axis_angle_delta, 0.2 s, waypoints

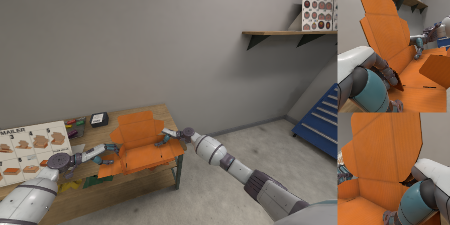R 693 -65 867, -9 81 -58, 79 41 46, 31, tips 27 35 153, 30 87 155, 6 86 155. L 629 208 872, 2 -56 -83, -58 67 -46, 35, tips 23 -33 152, 29 -89 154, 6 -89 154. Base. Head -15 37. Camera 148 -24 1533, 77 -21 -60, -26 -97 0

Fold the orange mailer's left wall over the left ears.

right position: 0.0 0.0 -0.6; rotation: -0.71 -0.70 -0.03 0.7; gripper: 3.7; thumb: -0.5 -0.6 0.1; index: 0.0 -0.1 0.0; middle: 0.0 -0.1 0.0
left position: -0.1 0.2 -0.7; rotation: 0.73 0.66 -0.19 0.4; gripper: 6.1; thumb: -0.5 2.6 0.2; index: 0.0 -0.1 0.0; middle: 0.0 0.0 0.0
base: 0.0 0.0 0.0
